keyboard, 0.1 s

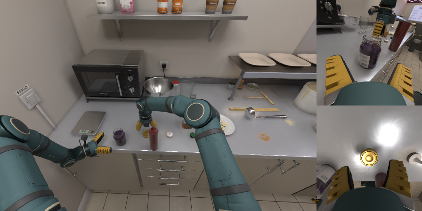R -74 640 530, 0 100 0, 99 0 14, 73. L -293 646 433, 80 14 59, 60 0 -80, 87. Camera 712, 0 65 76, 100 0 0

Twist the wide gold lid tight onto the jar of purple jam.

R> f14 x1
